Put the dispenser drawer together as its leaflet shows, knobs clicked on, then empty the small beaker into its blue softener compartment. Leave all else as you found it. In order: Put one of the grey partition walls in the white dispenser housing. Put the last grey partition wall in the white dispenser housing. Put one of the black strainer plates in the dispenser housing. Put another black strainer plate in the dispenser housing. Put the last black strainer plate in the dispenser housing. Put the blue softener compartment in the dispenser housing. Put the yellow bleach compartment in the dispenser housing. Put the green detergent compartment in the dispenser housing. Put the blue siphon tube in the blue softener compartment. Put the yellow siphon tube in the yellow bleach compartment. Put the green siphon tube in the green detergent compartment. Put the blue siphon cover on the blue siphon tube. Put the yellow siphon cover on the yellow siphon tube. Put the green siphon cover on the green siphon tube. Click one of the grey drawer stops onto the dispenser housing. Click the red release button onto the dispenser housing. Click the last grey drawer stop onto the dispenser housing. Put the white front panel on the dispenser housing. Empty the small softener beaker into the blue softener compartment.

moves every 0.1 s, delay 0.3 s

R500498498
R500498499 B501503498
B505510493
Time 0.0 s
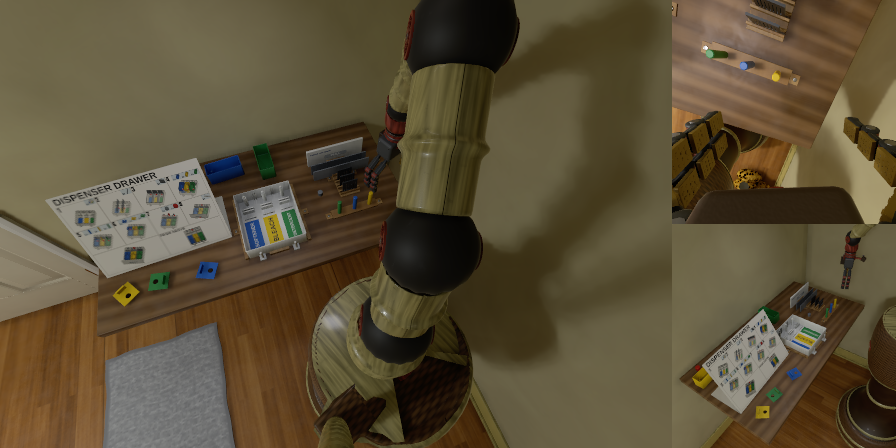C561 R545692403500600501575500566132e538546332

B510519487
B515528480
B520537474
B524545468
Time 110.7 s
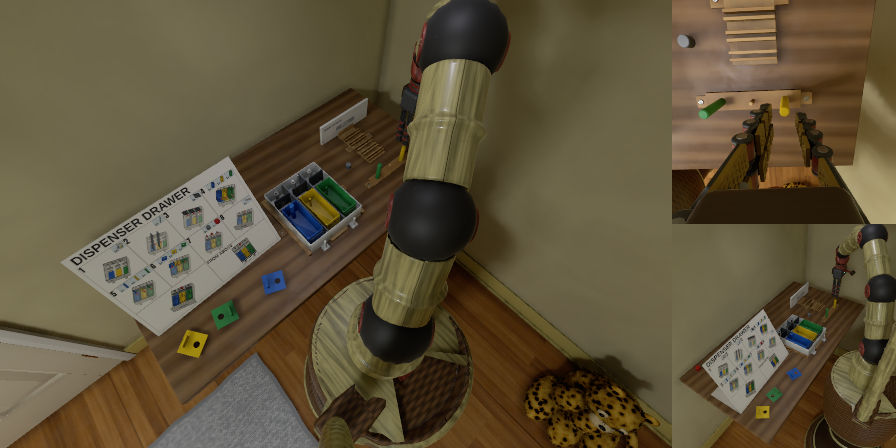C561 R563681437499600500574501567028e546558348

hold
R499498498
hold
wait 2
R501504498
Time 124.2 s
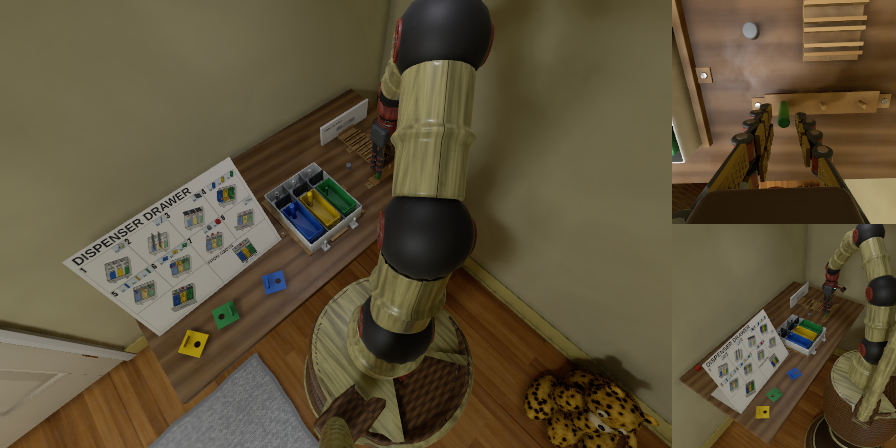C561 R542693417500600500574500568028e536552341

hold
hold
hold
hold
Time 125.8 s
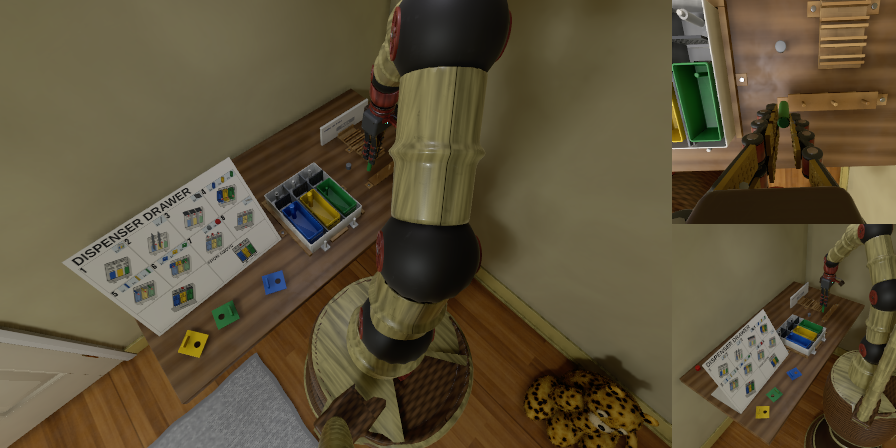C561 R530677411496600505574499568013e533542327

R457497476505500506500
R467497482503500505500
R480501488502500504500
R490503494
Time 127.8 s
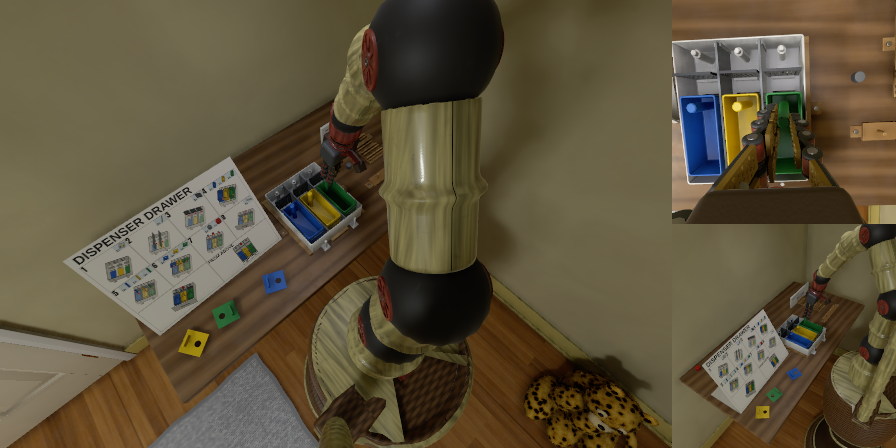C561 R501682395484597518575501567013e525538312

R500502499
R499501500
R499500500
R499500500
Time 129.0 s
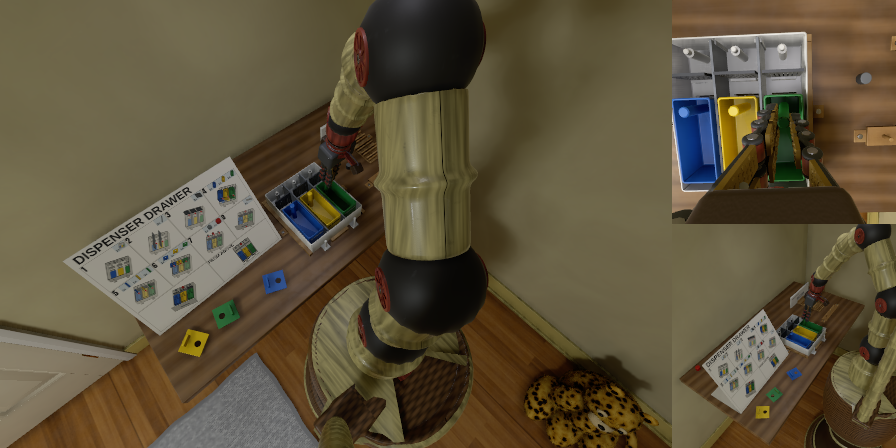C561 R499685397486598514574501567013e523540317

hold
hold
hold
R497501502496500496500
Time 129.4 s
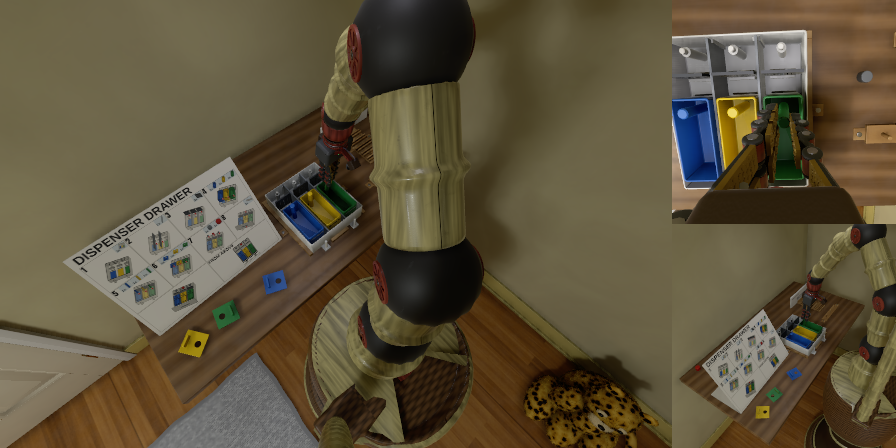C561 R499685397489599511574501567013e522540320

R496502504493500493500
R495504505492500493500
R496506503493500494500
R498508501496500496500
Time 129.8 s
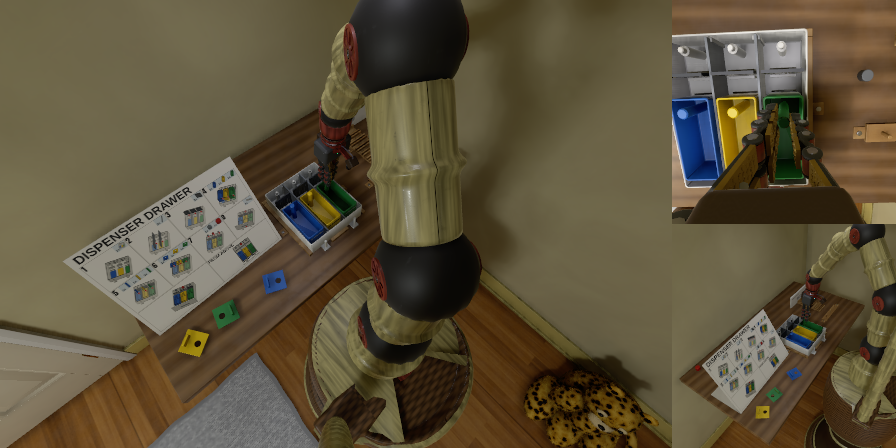C561 R498686398492599508574501567013e521541322

R500510499498500498500
R501509498
R500507499
R500504499
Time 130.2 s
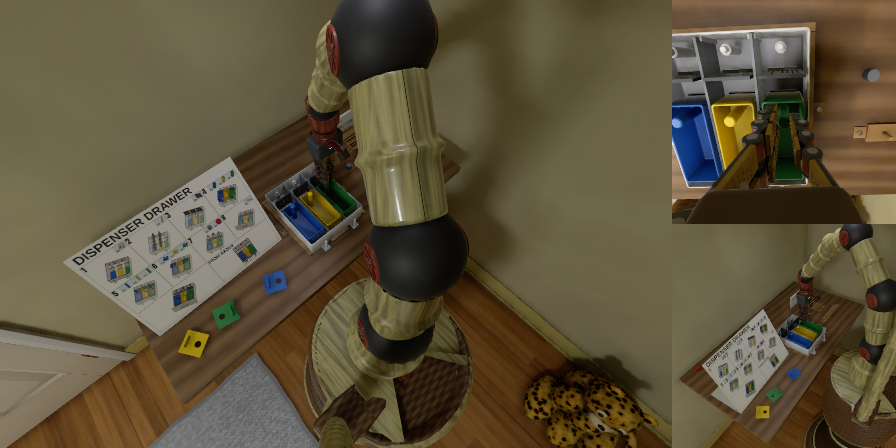C561 R497689399500600499574501567013e517545329

R500502499
hold
hold
R500499499500500500512
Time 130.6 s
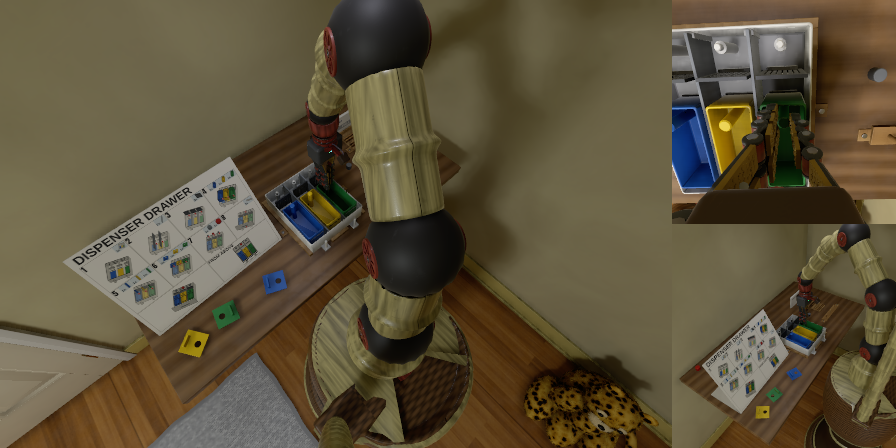C561 R497692399500600498574501567013e516547331

hold
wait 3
R500497499
R500489499
R500482498501500500495
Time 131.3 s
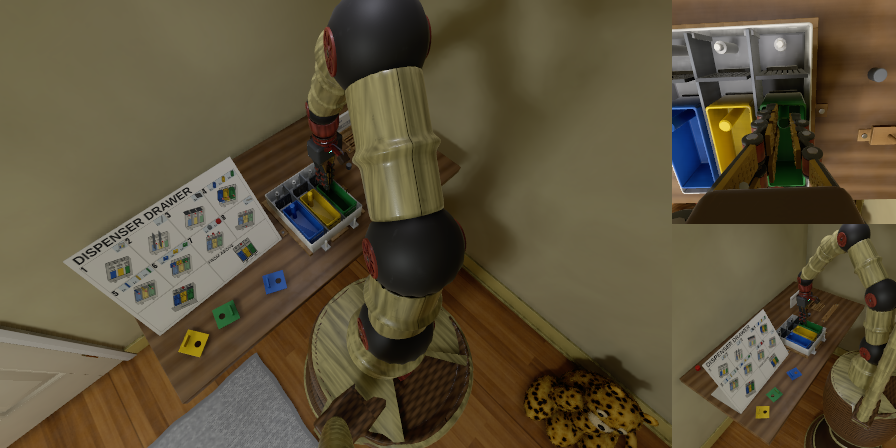C561 R497693399500600498574501567014e516547332

R499479495
R496481490500501500500
R491488482500502500500
R486495473500503500500
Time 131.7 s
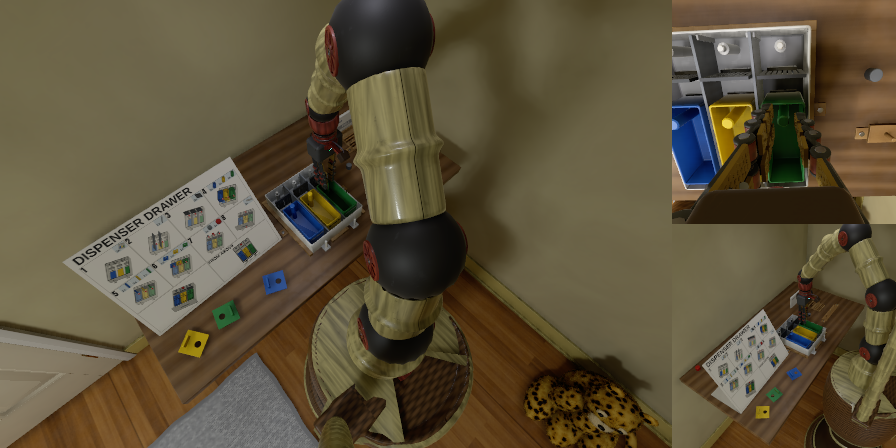C561 R497689399500600499574501567025e517545329

R481498461500504500500
R476498451500505500500
R473499444500506500500
R472500441500507500500
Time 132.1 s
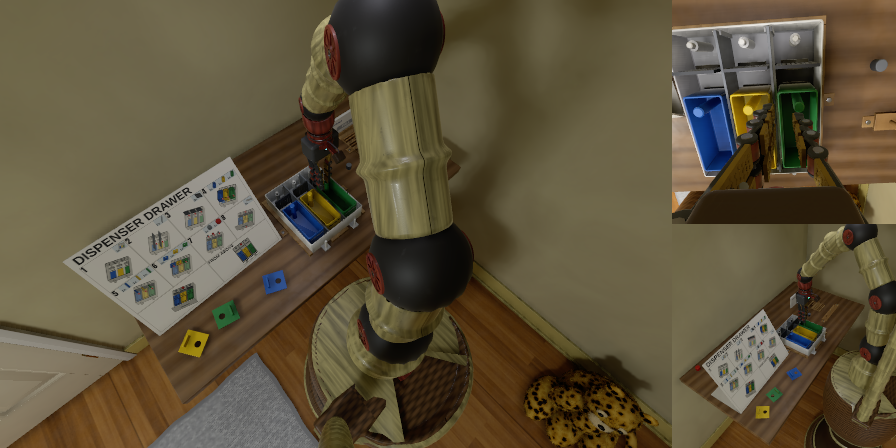C561 R494684392500600499576500565020e517541322

R472502440499507500500
R471504440499506501500
R471507441500506501500
R472510441500507501500
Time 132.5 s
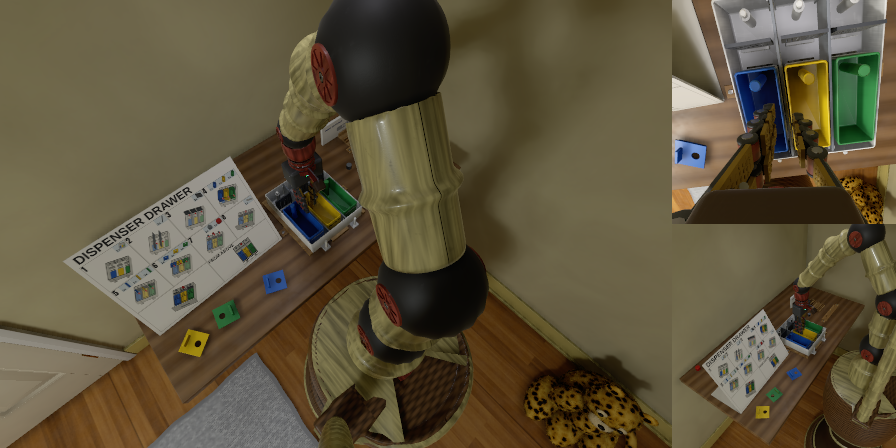C561 R483685370501600500581499558020e515537309

R473511443499507501500
R474511445499506501500
R477510453499505501500
R482508461499504501500
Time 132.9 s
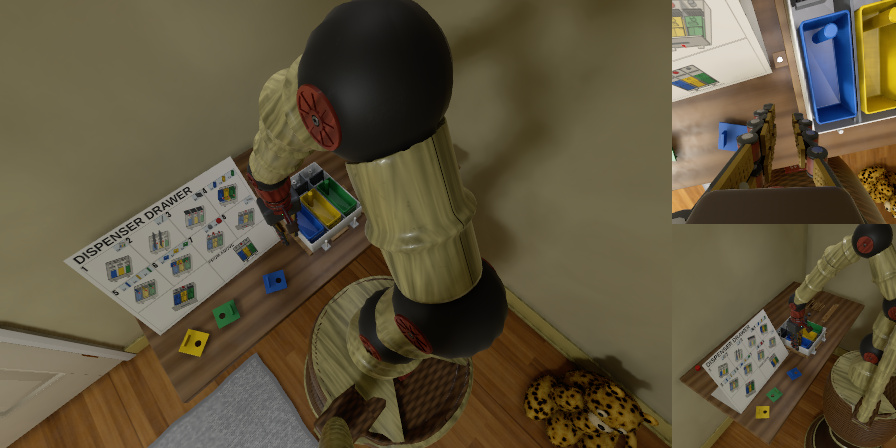C561 R470688346501600501587498550020e512535298

R488505473499503501500
R492503483
R496501492
hold
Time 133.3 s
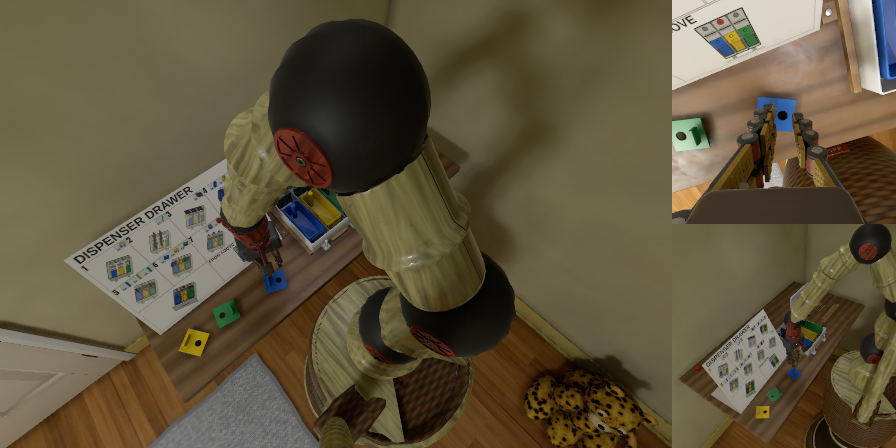C561 R461693326501600501590498543020e508536293

R501499500499501501500
hold
hold
hold
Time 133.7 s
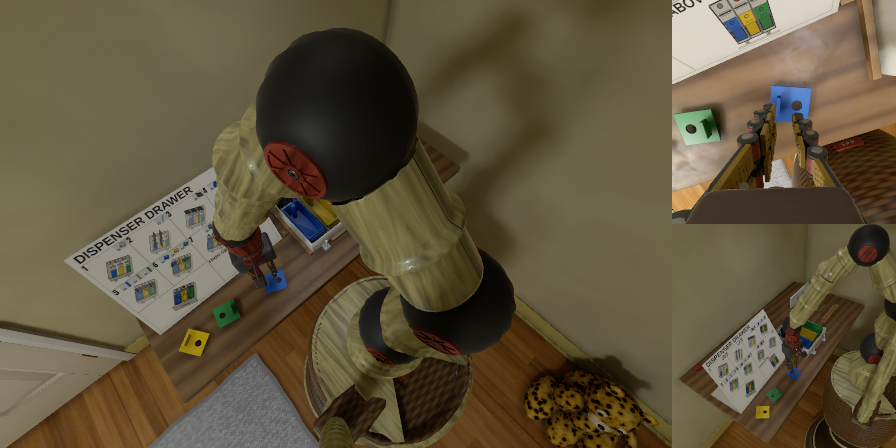C561 R458694321501600501591499542020e506537292

hold
R502498500
R503498501
hold
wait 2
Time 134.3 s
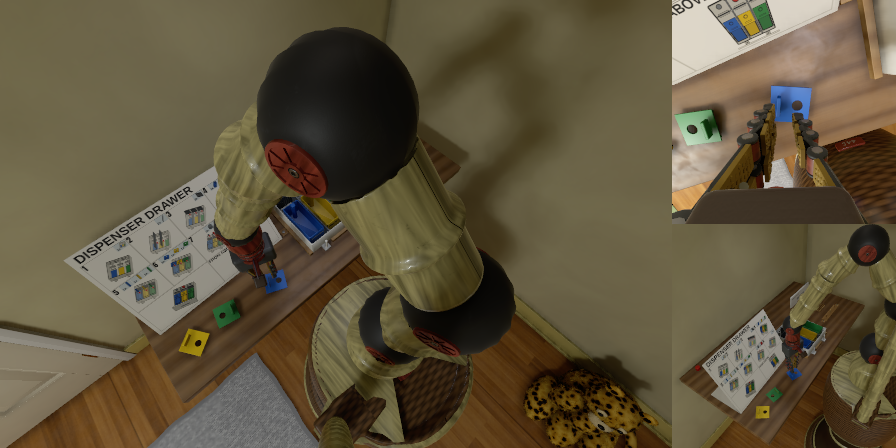C561 R458694321500600500591500541020e506537292

R499505499500502500500
R497511499500505500500
R496518500500506500500
R496522500500506500500
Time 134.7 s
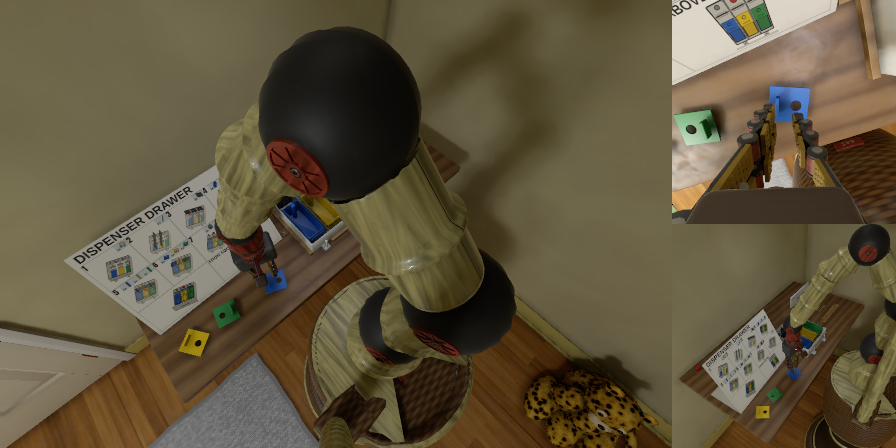C561 R458694321500600500591500541020e507536292

R499520499500505500500
R500514500500503501480
R501507500
R502503500
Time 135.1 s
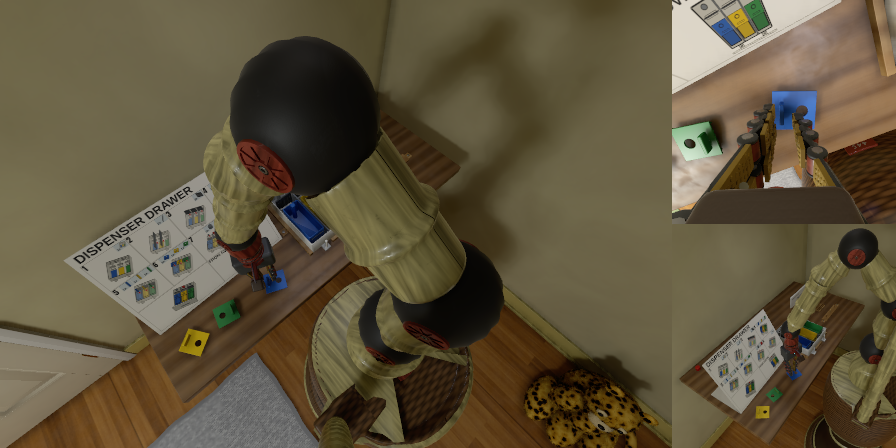C561 R457701321501600500594499534020e499540296

hold
hold
hold
hold
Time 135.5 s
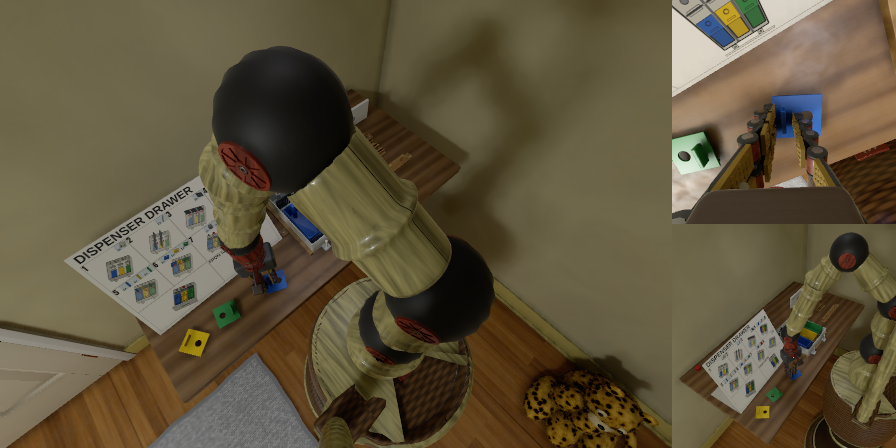C561 R456706321500600500595500532020e496543298

hold
hold
hold
R501490500500499500500
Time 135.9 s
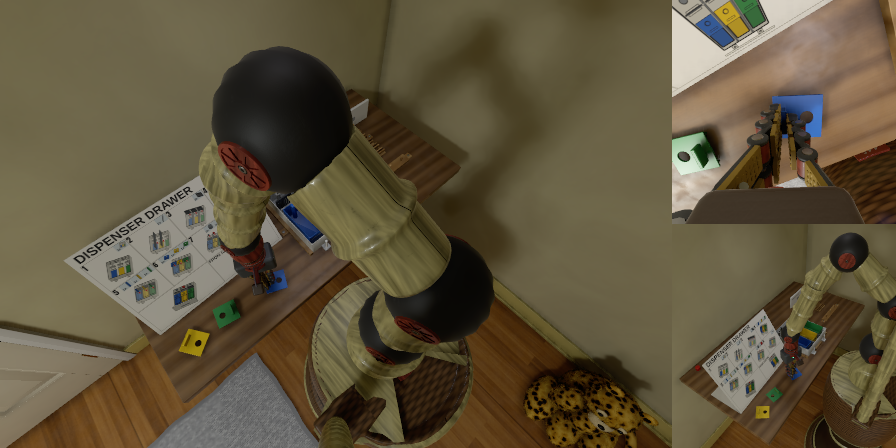C561 R456706321500600500595500532006e496543298

R502482502500497500500
R505476509500490501500
R509475517500481501500
R512472526501471501500
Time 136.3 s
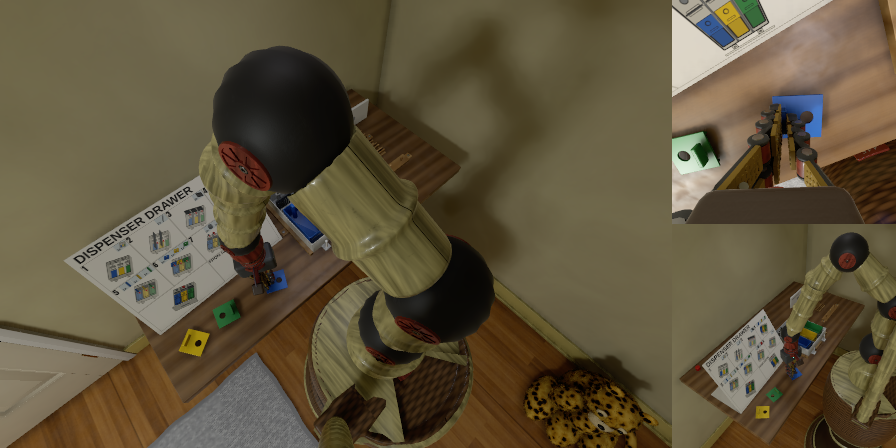C561 R456705321500600500595500532005e497542298

R514471533501464500500
R516469537502459501500
R517470539502456501500
R518475540502454501500
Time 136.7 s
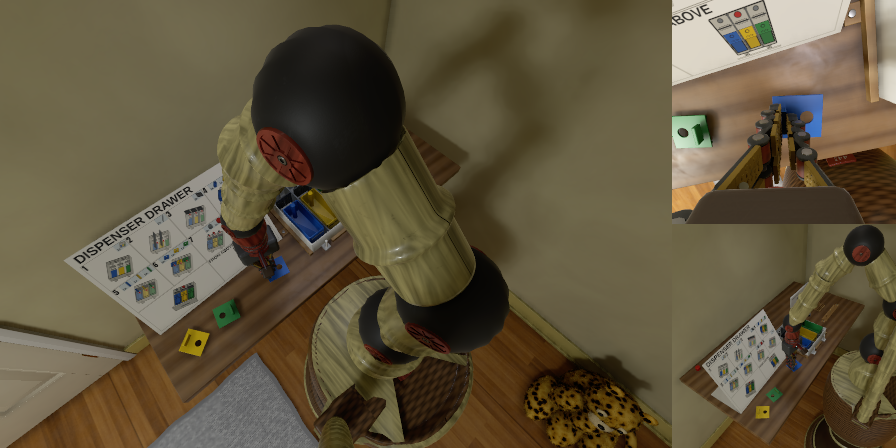C561 R459695328498600500583501556005e506537296

R518483540501454501500
R517491541501454501500
R517497540501455501500
R517501538500457501500
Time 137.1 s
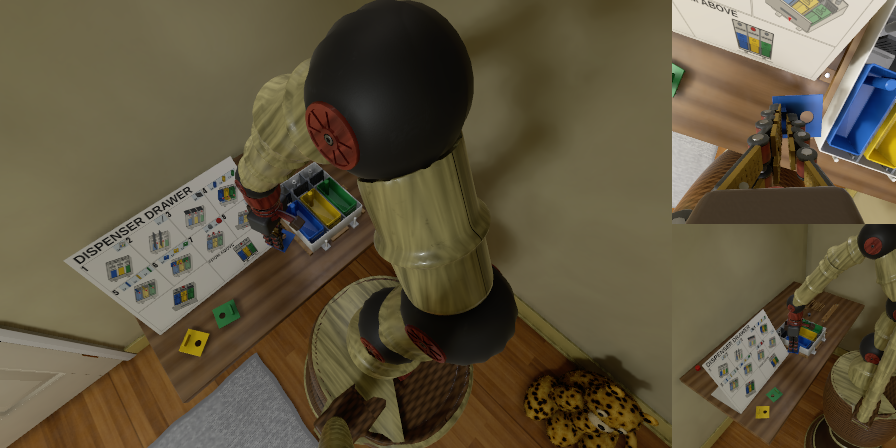C561 R465683344496600501534501594005e515534295

R516503535500460501500
R514503529501467501500
R511503521501475501500
R507504513501483501500
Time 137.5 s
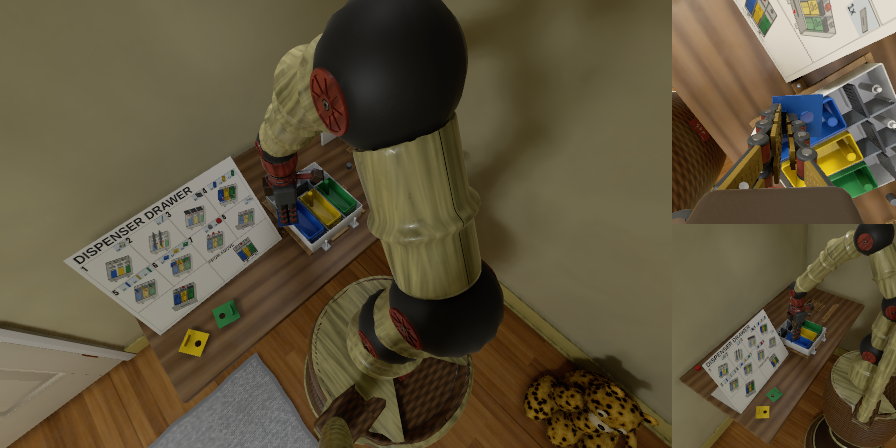C561 R472681361494600497470501595005e515535303

R504506508500490500500
R502504503500495500500
hold
hold
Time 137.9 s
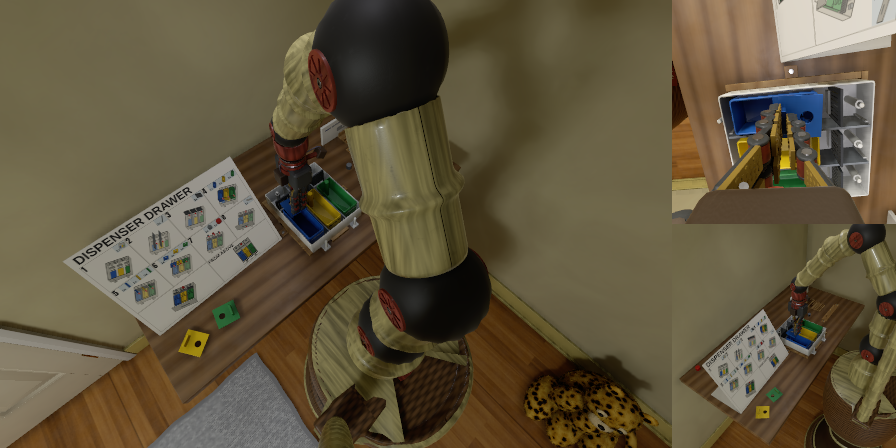C561 R477683370494600495436500577005e514538310

hold
hold
hold
hold
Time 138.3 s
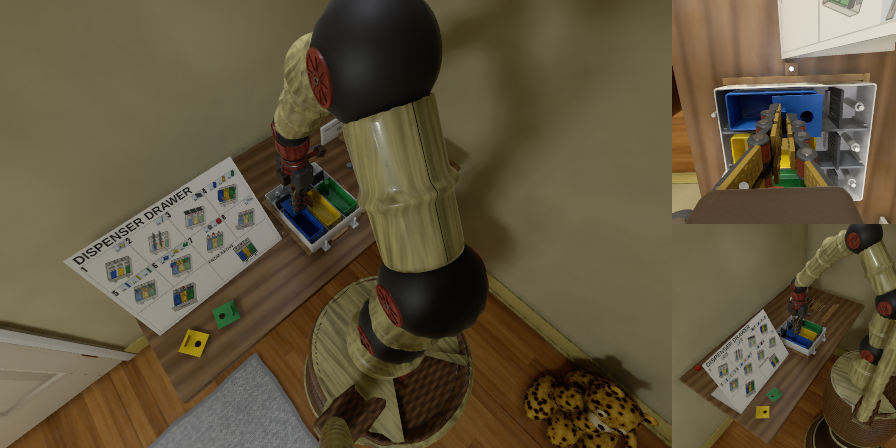C561 R477684371494600495432500574005e514539311

R500504500
R500509500500501500500
R500511499
R500510498
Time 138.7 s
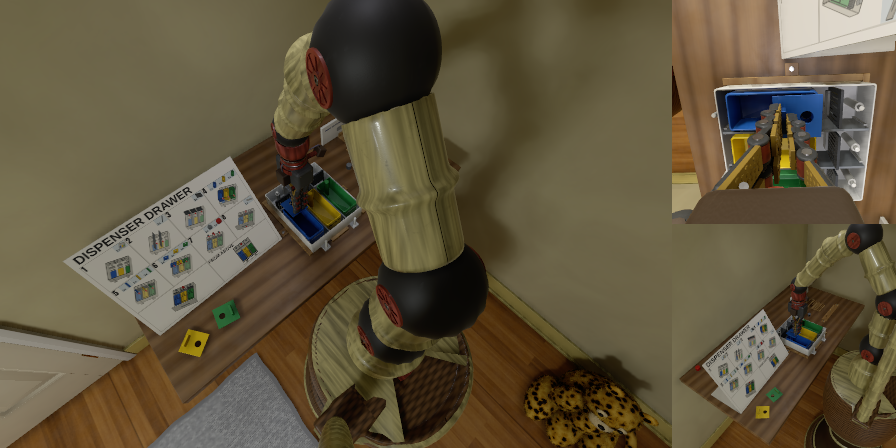C561 R477684371494600495432500574005e514539312

R501507498
R501504498
R502501499
R502500500
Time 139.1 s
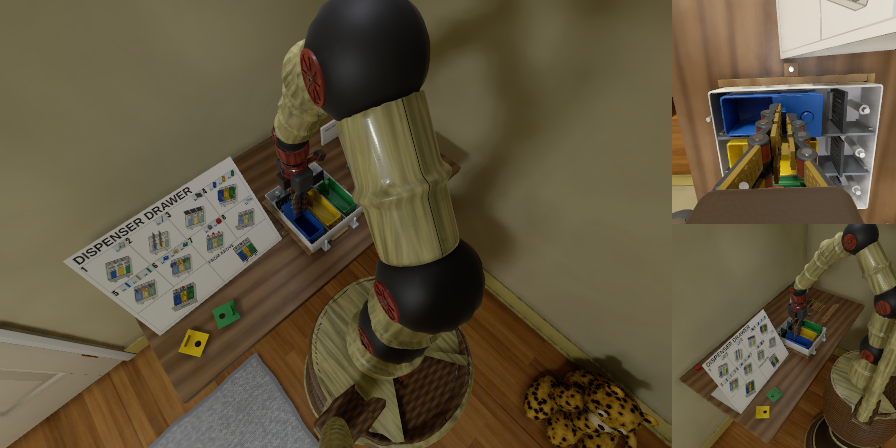C561 R477689371494600495433500574005e512540314

R502499501500500499500
R502499501501500498500
R501500500503500497500
R500501499504500496500
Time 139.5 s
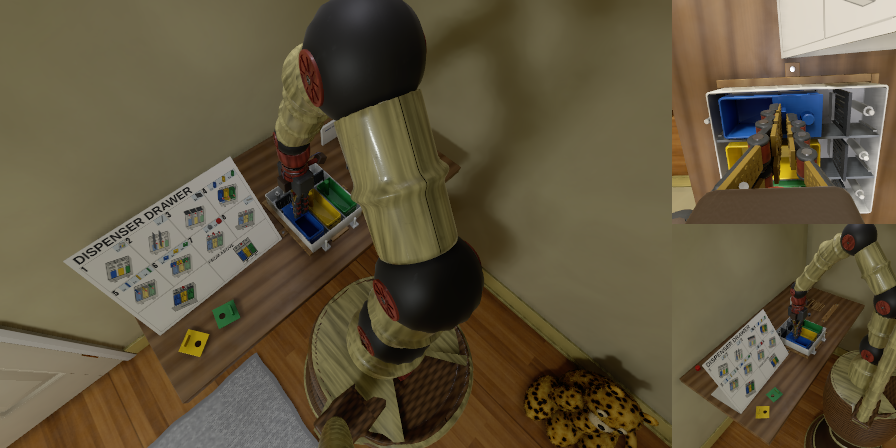C561 R477691371494600495433500574005e512541315

R499501498504500496500
R499501498
R500501499
R500501499500500500500
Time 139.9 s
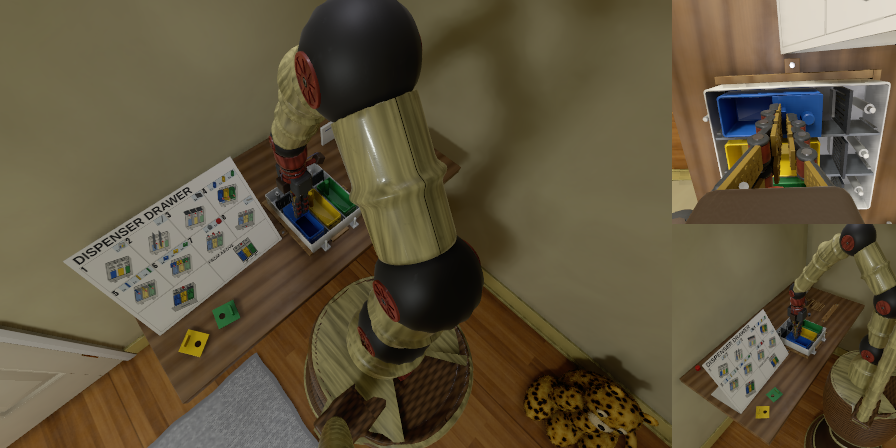C561 R477691371498600498433500574005e511541315

hold
hold
hold
R500499500500500500510
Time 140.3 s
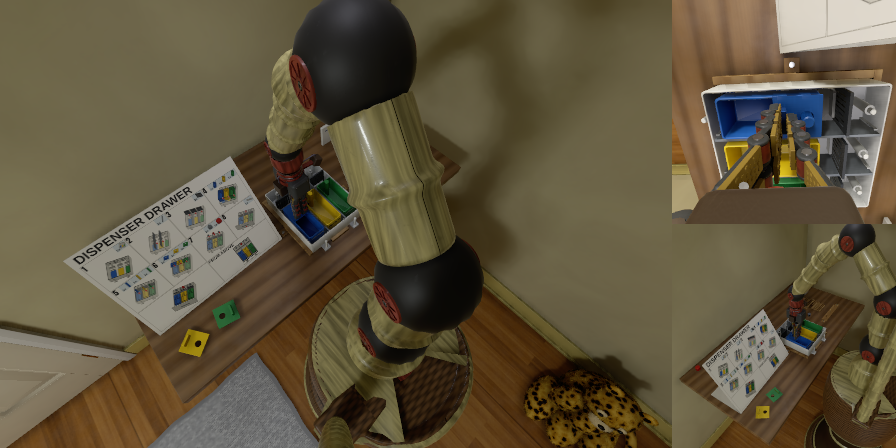C561 R476692371501600500433500574005e510541314

R500499500500500500507
hold
R501499499
hold
R501497499
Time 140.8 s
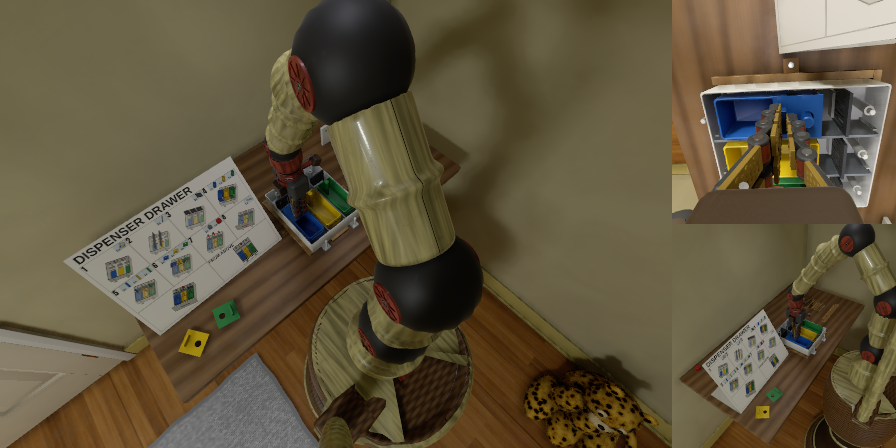C561 R476692371501600501433500575005e509541314

R501490499
R500482499500499500507
R498480495
R494483489500498500500
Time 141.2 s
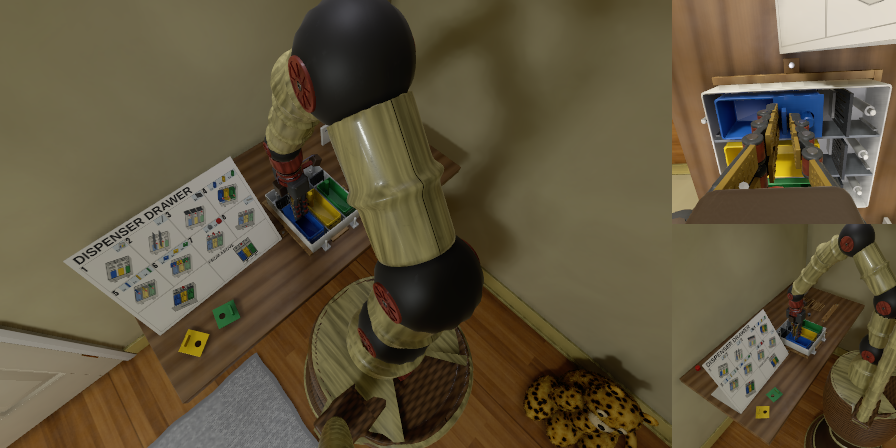C561 R476691371501600500433500574013e510541314

R487490480500496500500
R479495471499494500500
R471499460499492500500
R465499451500490500500
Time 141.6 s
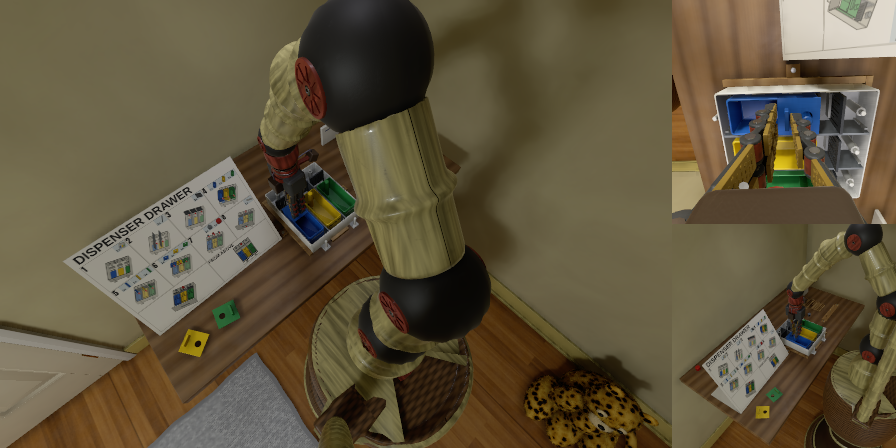C561 R474684368501600501431500573019e512538309

R462499445500489501500
R461499443499489501500
R460501443499489501500
R460504444499489501500
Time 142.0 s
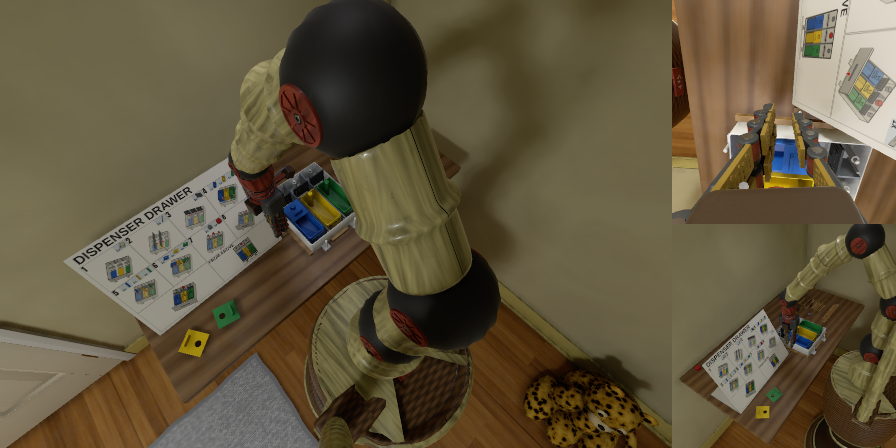C561 R461684350502600501423501563020e509537301

R460505444498488501500
R461506444498488501500
R461507444498489501500
R461509443498489501500
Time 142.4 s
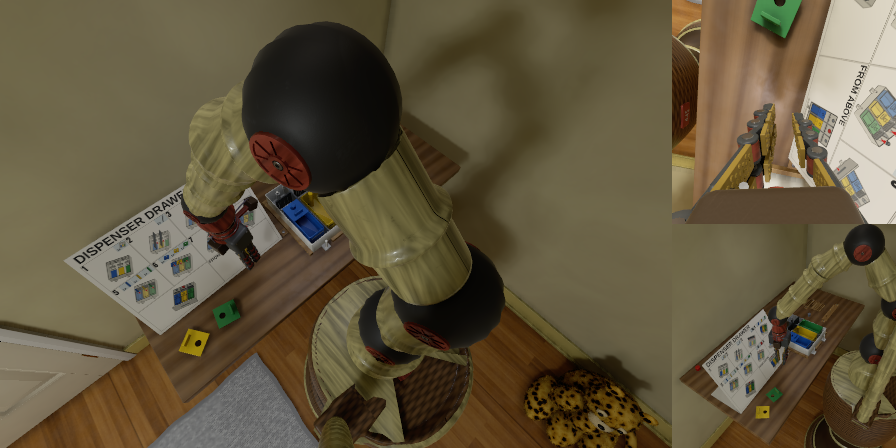C561 R444685327501600502413500550020e504537294

R461510444498489502500
R462511447499489502500
R467509454499491501500
R473507461498492501500
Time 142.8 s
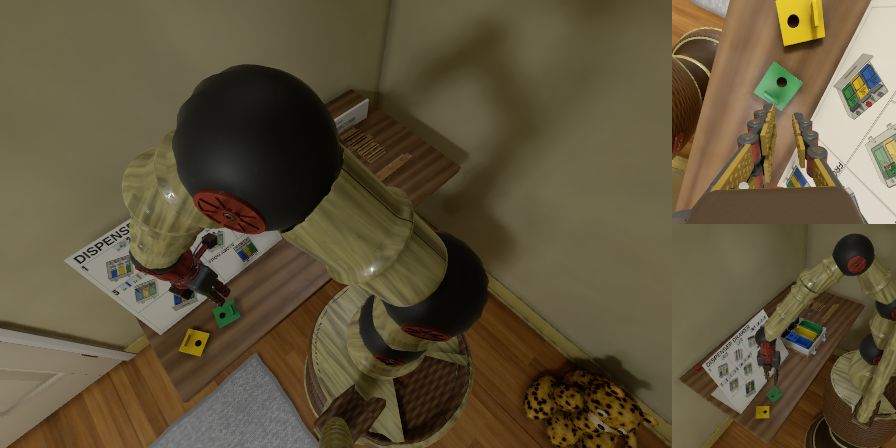C561 R427689303502600501406501535020e493539288

R481504472498494501500
R489502483
R495500492499499501500
R499499498499499501500
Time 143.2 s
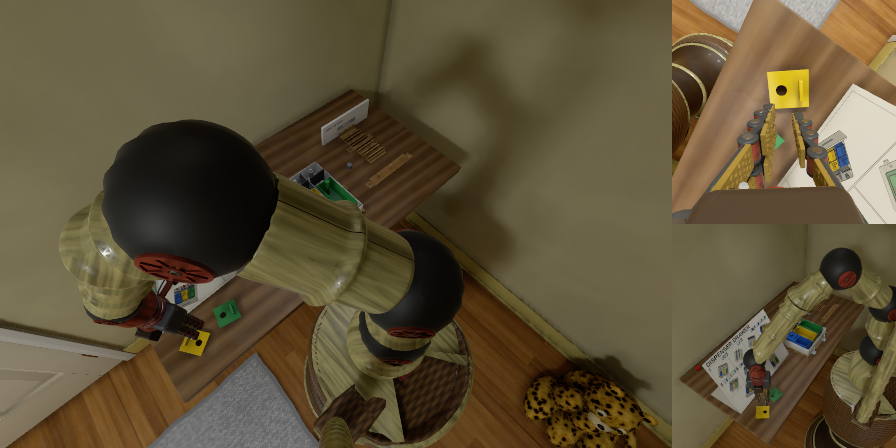C560 R414693285501600501402501522020e483544281

R501499500
hold
hold
R498504500
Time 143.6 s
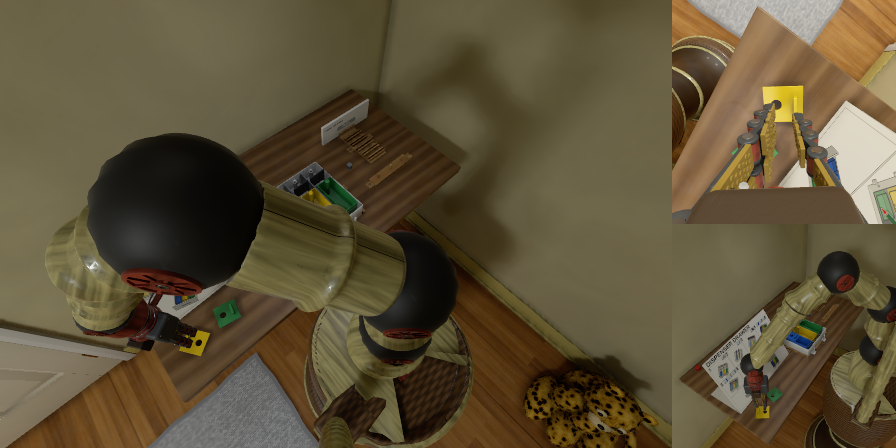C560 R412694281500600500402500520020e480545279

R495510500500501500500
R492518500
R491522500
R495520500
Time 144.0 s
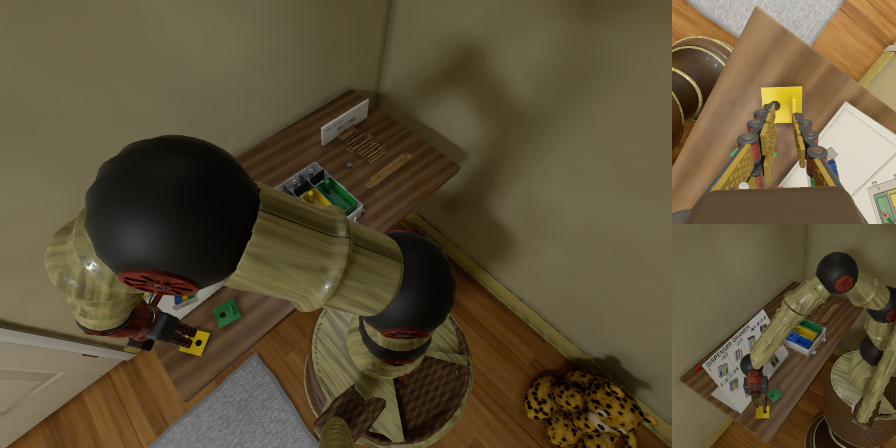C560 R410695281500600500402500520020e479546279

R499514500500501501480
R501506500
R502502500
R501500500
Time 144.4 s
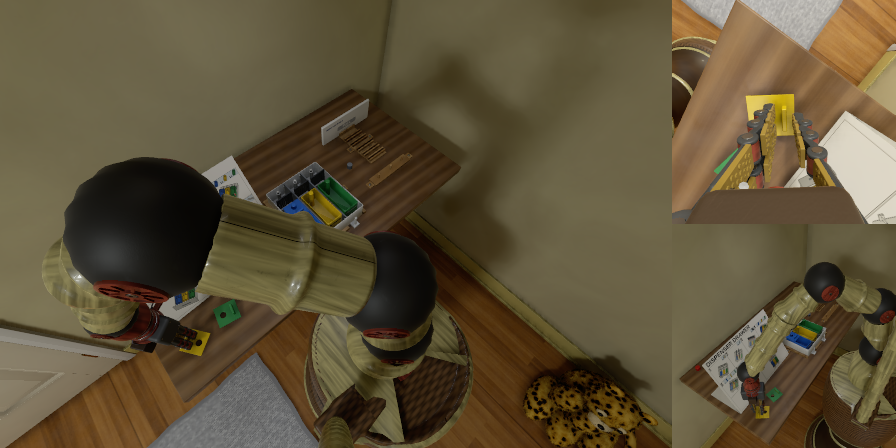C561 R408704281501600500402501521020e472552280

hold
hold
hold
hold
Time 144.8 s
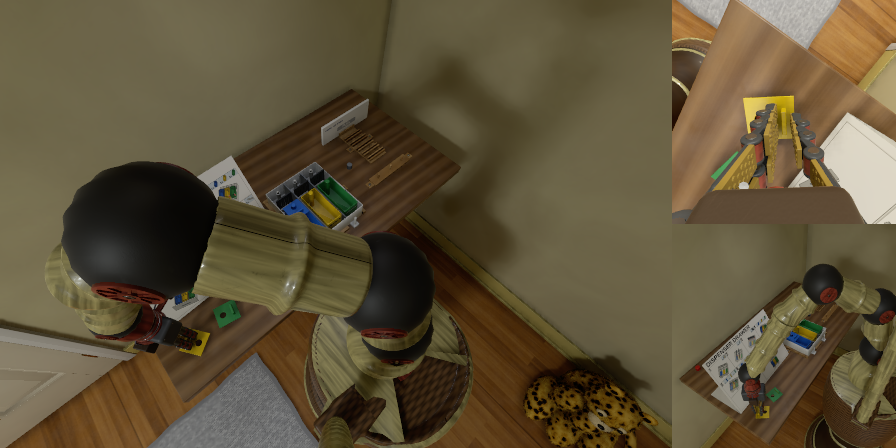C561 R407706281500600500402500522011e470553280

hold
hold
R502491500
R503483502500502500500
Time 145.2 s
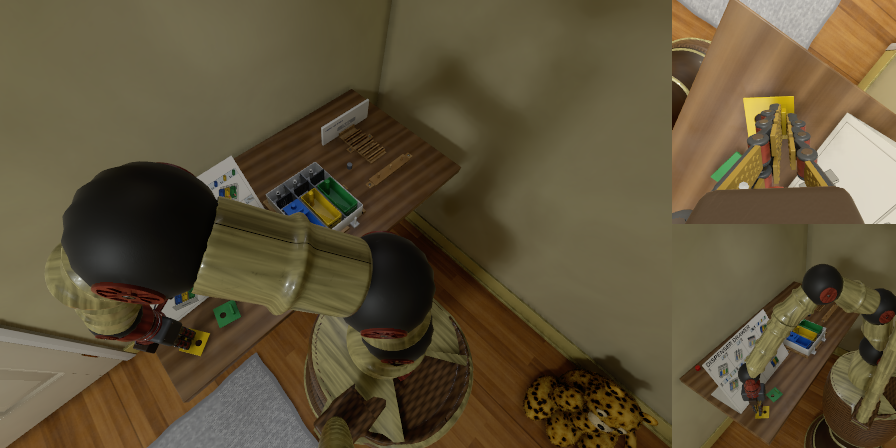C561 R407706281500600500402500522005e470553280

R507480507500508500500
R513481514500514500500
R519482522500523500500
R524482529501530499500
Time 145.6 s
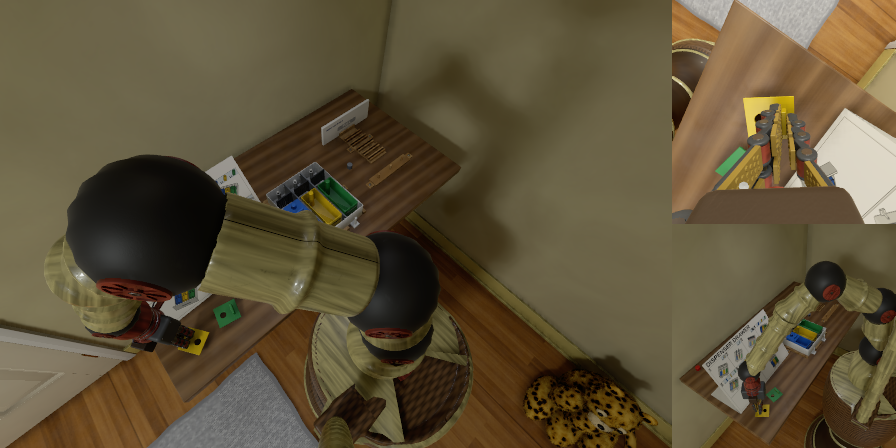C560 R408702282500600500403500524005e473551280

R530481535501537498500
R533479539501541498500
R535478541501543498500
R535478541502544498500
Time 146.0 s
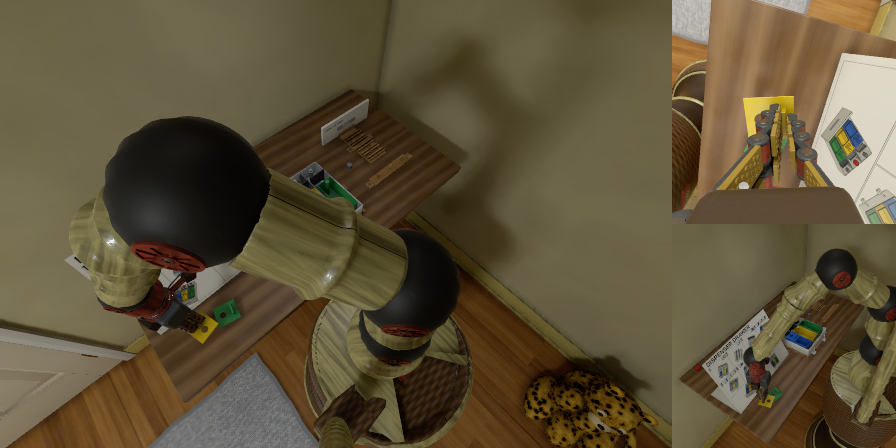C561 R416695292500600500418500557005e481546283

R535480541502544498500
R535481541501544498500
R535483541501544498500
R535485541501544498500
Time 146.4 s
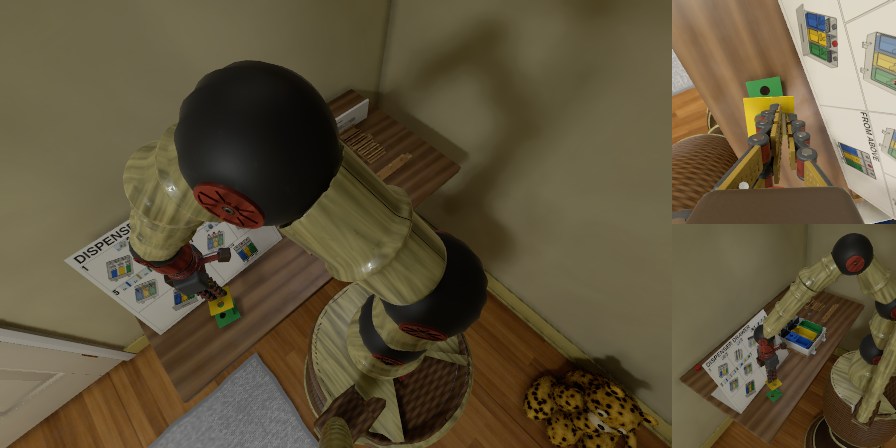C561 R430687309502600499469501595005e493539289

R535488542501544498500
R535491541500544498500
R535493541500544498500
R534495542500544498500
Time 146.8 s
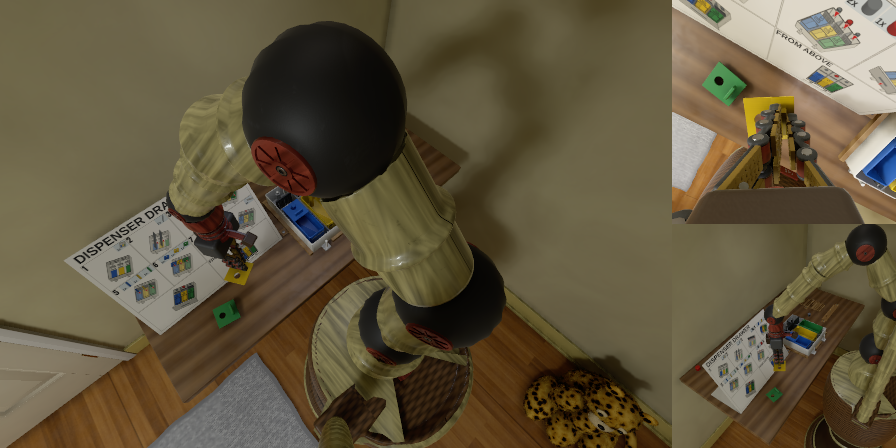C561 R444680327502600497532502595005e504536292

R535498542500544498500
R535500541500544498500
R535502541500544498500
R534503542500544499500
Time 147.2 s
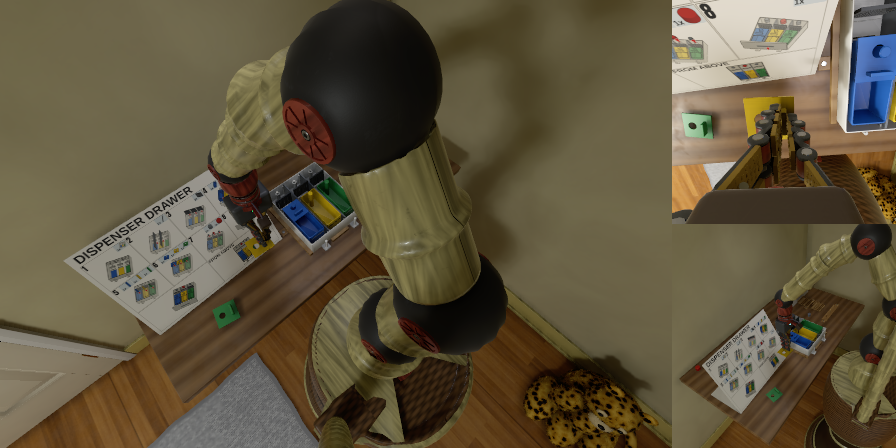C561 R458678344501600494583502556005e510535297

R534505542500543499500
R534505542500543499500
R533505539500541498500
R530504536500538498500
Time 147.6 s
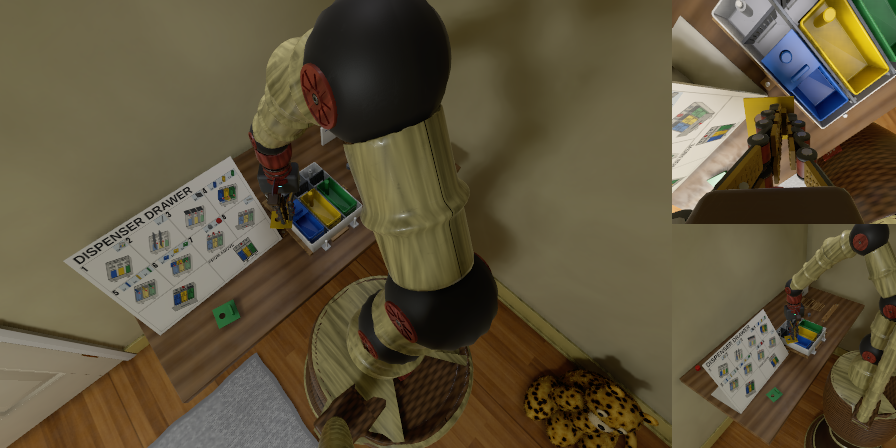C561 R472680362498600493600502494005e513536304

R524503528500531499500
R518502522501523499500
R511504514501514499500
R506505507501508500500
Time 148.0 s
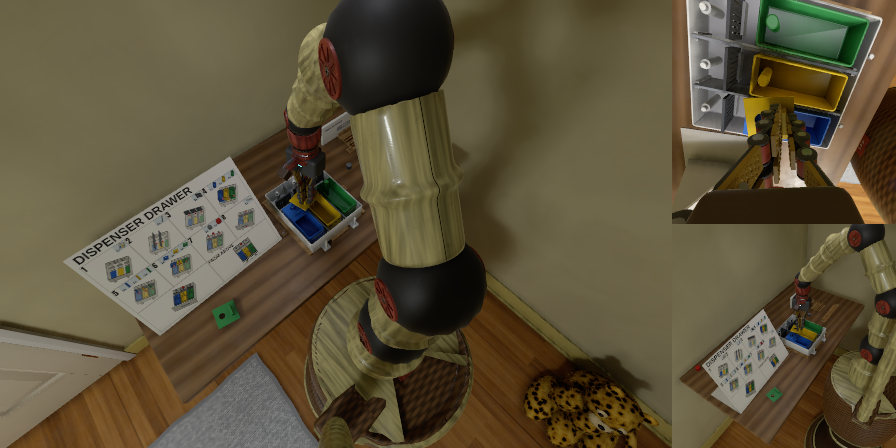C561 R485682377495600493580500440005e516538313

R503504502
R501500500500501500500
hold
hold
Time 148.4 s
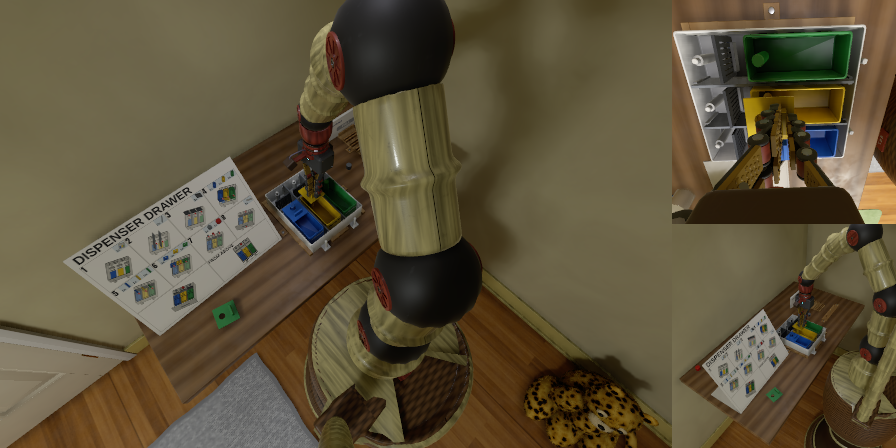C561 R490684383493600494567500426005e518540317

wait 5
R500499498
hold
hold
hold
